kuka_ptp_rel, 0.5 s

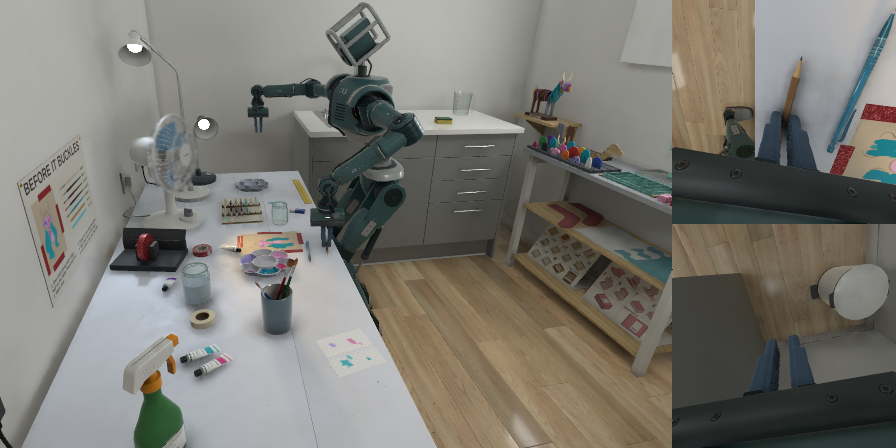R joints 72 77 -75 63 -93 85 75, 421 -624 149, 1 -1 -100, 100 0 1, 12. L joints 70 96 -108 105 82 -54 93, 273 510 12, 0 -1 -100, 99 -13 0, 8. Torso joints 367. Base. Camera 558 1793 685, -22 -88 -42, -97 22 3

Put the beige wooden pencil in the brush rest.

L: PTP_REL {A1 0.94, A2 2.05, A3 2.23, A4 2.02, A5 0.42, A6 -3.20, A7 -0.41}
L: GRIP(0.3)
